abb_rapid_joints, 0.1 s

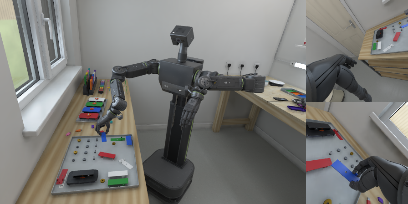R joints 86 25 -107 76 51 -73 99, 642 -159 892, 0 0 -100, 82 -57 0, 19, tips 13 23 105, 21 54 105, 5 55 105, -9 35 48, -18 35 43. L joints 133 71 -125 126 73 -66 58, 476 273 1082, 0 0 -100, -100 0 0, 81, tips 13 10 103, 18 -89 104, 3 -90 105, -11 -90 102, -24 -88 86. Torso joints 735. Base. Camera 1231 556 1525, -76 -50 -42, -57 81 8
T_ROB_R: MoveAbsJ [85.6,24.6,-106.6,75.9,51.5,-73.0,99.1], vmax, fine, tool0;
T_ROB_R: g_MoveTo 19.1;
T_ROB_R: Set_thumb [12.8,22.9,104.5];
T_ROB_R: Set_index [20.6,54.2,105.3];
T_ROB_R: Set_middle [4.8,55.1,105.1];
T_ROB_R: Set_ring [-8.6,35.1,47.6];
T_ROB_R: Set_little [-18.1,34.7,43.0];
T_ROB_L: MoveAbsJ [133.0,71.2,-125.0,126.5,73.2,-65.6,58.4], vmax, fine, tool0;
T_ROB_L: g_MoveTo 80.6;
T_ROB_L: Set_thumb [12.6,10.3,103.3];
T_ROB_L: Set_index [17.7,-89.0,104.3];
T_ROB_L: Set_middle [3.3,-89.5,105.2];
T_ROB_L: Set_ring [-10.5,-90.1,102.1];
T_ROB_L: Set_little [-23.7,-87.9,85.7];
Set_torso [734.9];
Set_base [0.0,0.0,0.0];

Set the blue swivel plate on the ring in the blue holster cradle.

T_ROB_R: MoveAbsJ [86.3,27.6,-106.8,79.3,51.1,-72.1,97.7], vmax, fine, tool0;
T_ROB_R: g_MoveTo 4.6;
T_ROB_R: Set_thumb [13.7,31.8,102.5];
T_ROB_R: Set_index [19.6,49.5,104.0];
T_ROB_R: Set_middle [5.0,51.1,104.3];
T_ROB_R: Set_ring [-9.0,35.3,47.3];
T_ROB_R: Set_little [-17.9,34.9,42.7];
T_ROB_L: MoveAbsJ [133.1,71.2,-125.0,126.5,73.2,-65.6,58.4], vmax, fine, tool0;
Set_base [0.1,0.0,0.0];
